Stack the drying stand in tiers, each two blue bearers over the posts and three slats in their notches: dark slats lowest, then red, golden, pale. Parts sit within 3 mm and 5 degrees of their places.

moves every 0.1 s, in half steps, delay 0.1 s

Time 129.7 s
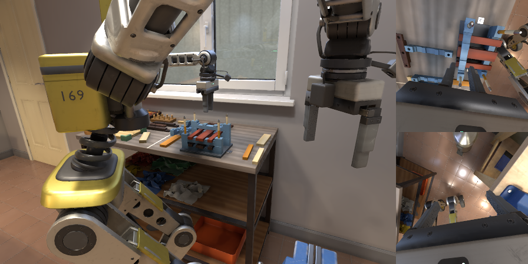C519 R558545346500600500522500402110e512466296 L507560496499600501445500416031e443508526

L465476540505536504500
L466482543505538504500
L467488541505538504500e460496493
L466494543505538504500e459498495
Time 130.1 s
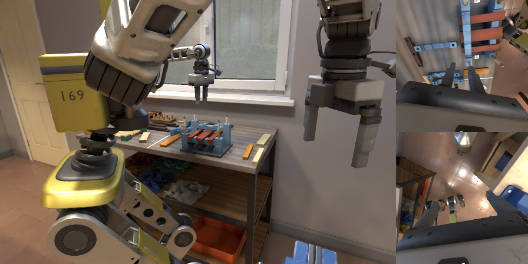C519 R558545346500600500522500402110e512466296 L500554505496600505425500434031e434505525

L466498543505538504500e458498492
L466498543506538502500e457496489
L466500543507538503500
L467500541507538503500
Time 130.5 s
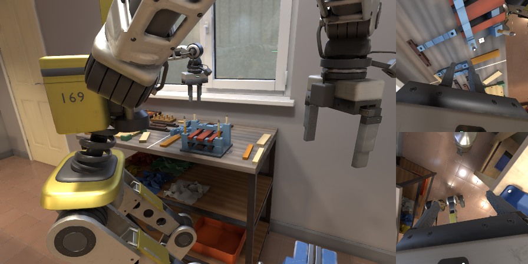C519 R558545346500600500522500402110e512466296 L493553514496599510409500457031e424504522

L467500541506538502500
L467500541506538502500
L468502543506538500500
L468512543506538500500
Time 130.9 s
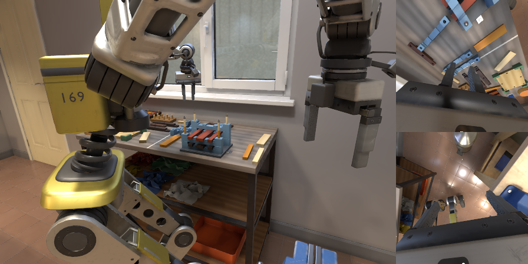C519 R558545346500600500522500402110e512466296 L485553522498599515401500485031e415503519

L469526541506538500500e456498476
L469548540506536500500e462496476
L469568540507536498500e462496476
L469584540507536498500
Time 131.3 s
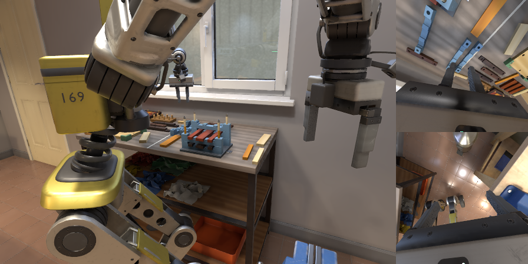C519 R558545346500600500522500402110e512466296 L479559531503598520401500512031e405501514

L470592538507536498500
L472592532504532500500
L479580526503526497500e500500500
L487560516503516497500e504508501
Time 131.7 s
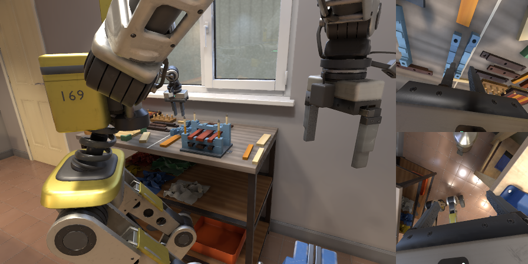C519 R558545346500600500522500402110e512466296 L473576539508597522406500535031e402500511

L494538509503508499500
L497520503
L499508502
hold
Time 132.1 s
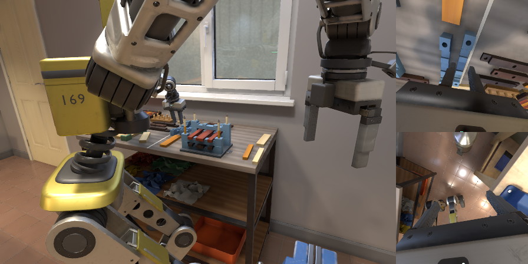C519 R558545346500600500522500402110e512467296 L470588542512597523411500545031e403501511

hold
hold
L501510498
L501524498
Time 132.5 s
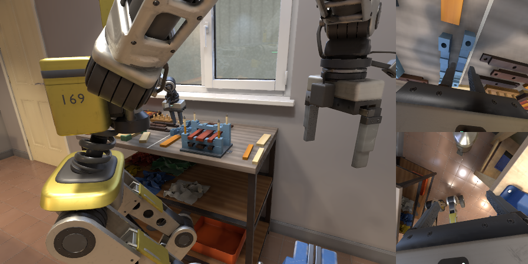C519 R558545346500600500522500402110e512467296 L470588542512597523411500545031e403501512

L501536498
L498540499
L500532500
L500520500
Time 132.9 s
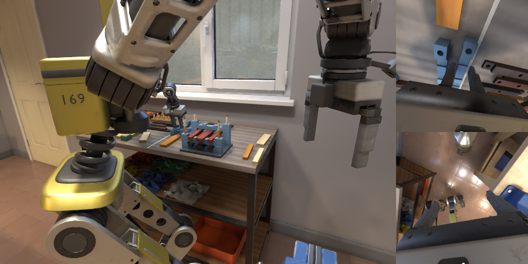C519 R558545346500600500522500402110e512467296 L470596542512597523411500545031e406502514

hold
hold
hold
L500500500500502500469
hold
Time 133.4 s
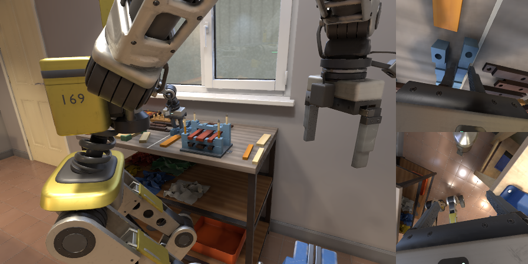C519 R558545346500600500522500402110e512467296 L470598542512597523411500545031e407502515

hold
hold
L500494500
L500484500
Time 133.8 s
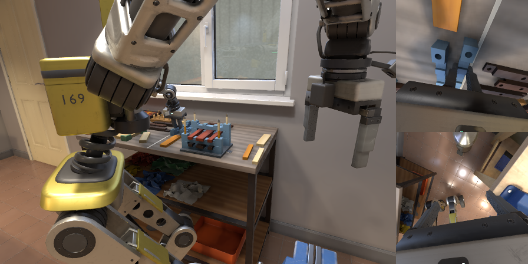C519 R558545346500600500522500402110e512467296 L470598542512597523411500545021e407502515

L501466496500496500500
L506446491500494500500e476498484
L510426480500488500500
L516414470500480500500
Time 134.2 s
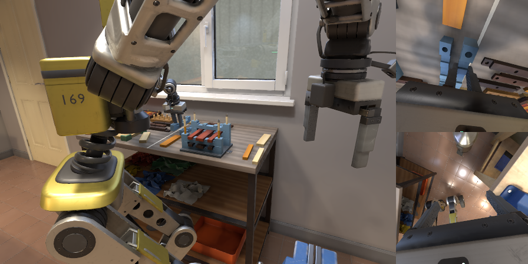C519 R558545346500600500522500402110e512467296 L471589540511597523409500542021e404501513

L521412459500472500500
L526414450500468500500e499506502
L528416445500466500500e511512511
L528420445500464500500e527512519
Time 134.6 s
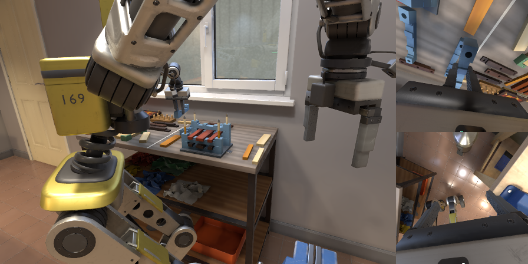C519 R558545346500600500522500402110e512467296 L475572532507597525403500525021e402501511

L526430444500464500500
L527446442500464500500
L529464443500464500500
L529482443499464502500
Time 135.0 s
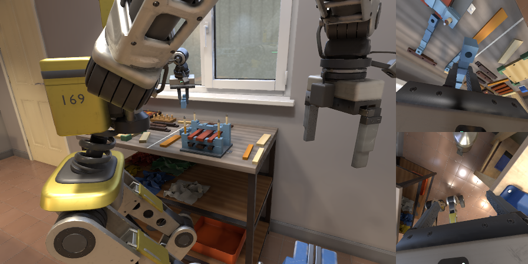C519 R558545346500600500522500402110e512467296 L481556518499597526400500495021e409503516

L529492443500464500500
L529498443500462500500
L527500442500462500500
L528500440500462500500
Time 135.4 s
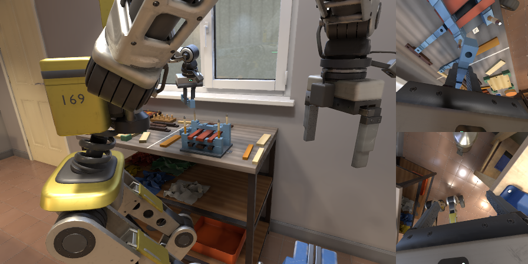C519 R558545346500600500522500402110e512467296 L488554506492597525405500468021e425505523

L528500440500464500500
L528500440500464500500
L527500442498462499500
L527500442500462500500e581504497
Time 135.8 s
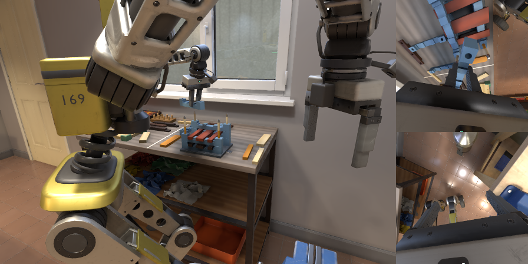C519 R558545346500600500522500402110e512467296 L494554493485596522417500444021e443509526

L530500441500462500500
L530500441501462498500
L527502442500464500500
L526502444500466500500e564490484
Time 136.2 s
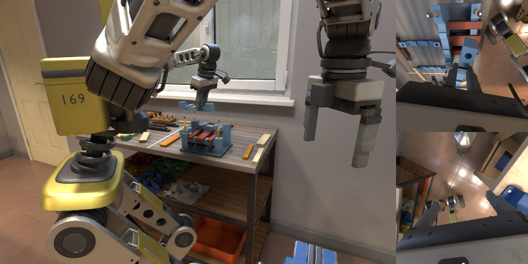C519 R558545346500600500522500402110e512467296 L500554481480597517436500423021e460510524

L524504451500470500500e551476486
L519508462501476498500e537482489
L512512475498484499500
L505514487
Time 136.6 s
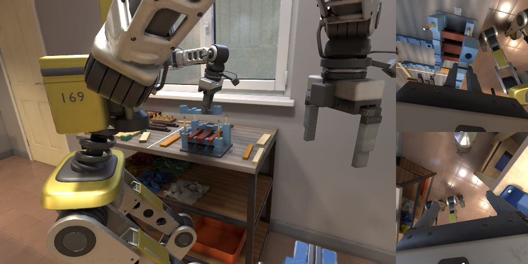C519 R558545346500600500522500402110e512466296 L505556471477597513453500412021e472507521

L501510496500498500500
L500506500
hold
hold
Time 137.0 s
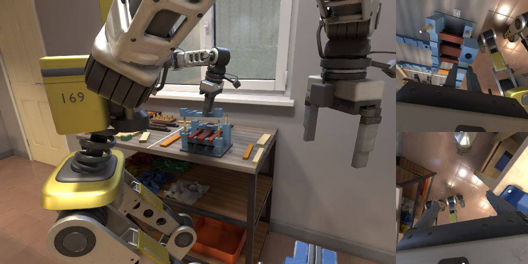C519 R558545346500600500522500402110e512466296 L505558470477597512454500411021e473508520

hold
L500504500
L500512500
L500522500
L500532500
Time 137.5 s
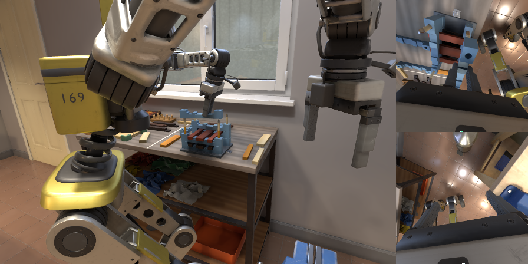C519 R558545346500600500522500402110e512466296 L505560470477597512454500411021e473509520

L500546500
L500558500
L502564501
L500564500
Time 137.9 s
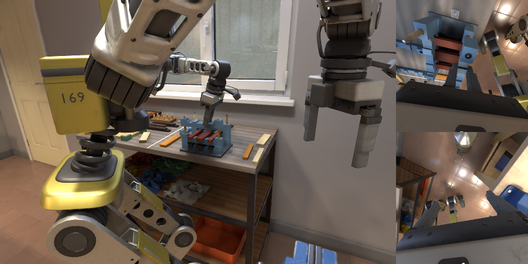C519 R558545346500600500522500402110e512466296 L505570470476596512454500411021e474512520

L500546500
L500524500
L500512500
hold
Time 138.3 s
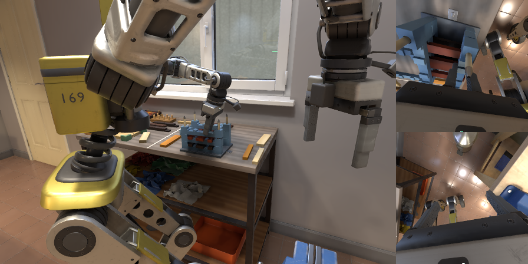C519 R558545346500600500522500402110e512466296 L505578470474596513454500411021e475516519

hold
hold
L500500500500500500500
hold
hold
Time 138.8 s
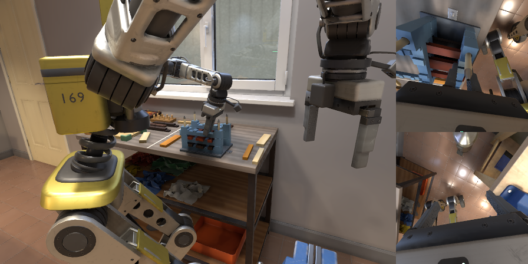C519 R558545346500600500522500402110e512466296 L505578470473595514454500411021e475517519

hold
hold
L500500500500500500513
hold
hold
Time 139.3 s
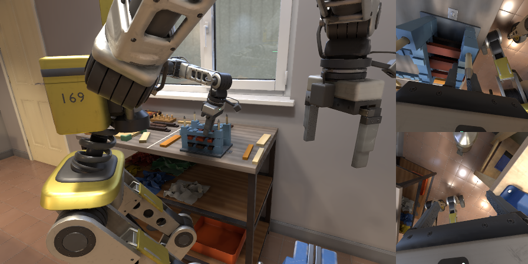C519 R558545346500600500522500402110e512466296 L505578470474596513454500411032e475517519

hold
L500498500
L500492500498500495500
L502480501497500492500
L502456501
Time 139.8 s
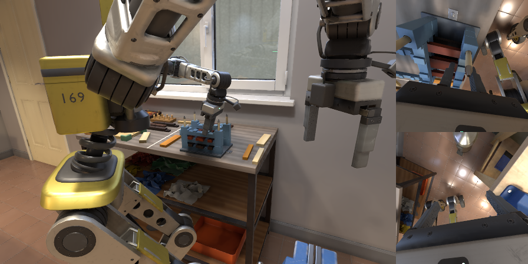C519 R558545346500600500522500402110e512466296 L505577470476596512454500411034e474516519

L499434502
L493422506500496500500
L484424518500494500491
L469442535500488500500
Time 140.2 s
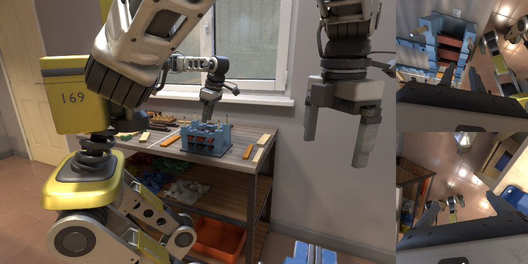C519 R558545346500600500522500402110e512466296 L504563471477597511456500410034e472512521

L454464551498482499500
L439484566498476499500
L431496576499472497500
L430502580501472498500
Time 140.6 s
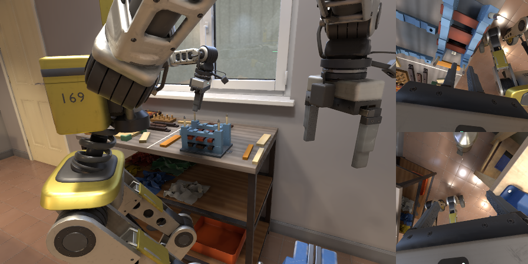C519 R558545346500600500522500402110e512466296 L493556483477597507470500405025e455508525

L429504582501472498500
L429504582501470498500
L427504581501470498500e377490464
L427504581501472498500e388494456
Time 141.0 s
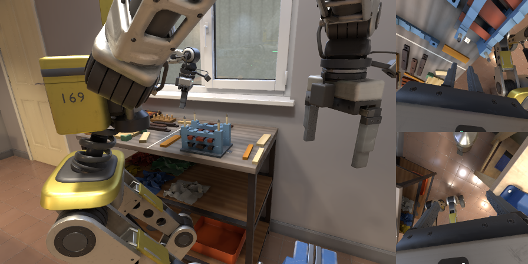C519 R558545346500600500522500402110e512466296 L478557500478598502491500400025e425505523

L429504582501472498500e402498453
L429506582501472498500e422492452
L430510580501472498500e434480455
L430516580501472498500e450474459
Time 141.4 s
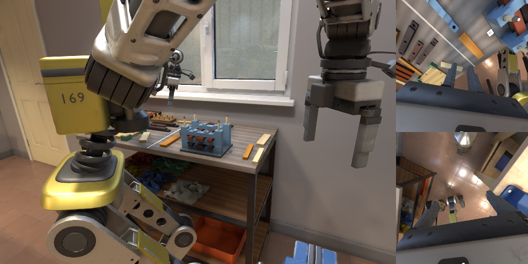C519 R558545346500600500522500402110e512467296 L462558518480598497512500401025e404504512

L432524579501472498500e463486468
L435530578503472499500
L435534578503472497500
L433540577503474499500
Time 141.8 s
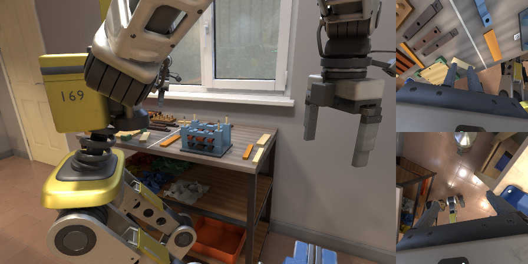C519 R558545346500600500522500402110e512466296 L448564535482598493533500406025e395501505

L433538577501474498500e495510496
L436538576501474498500e501518503
L436538576503474497500
L436538576503474499500
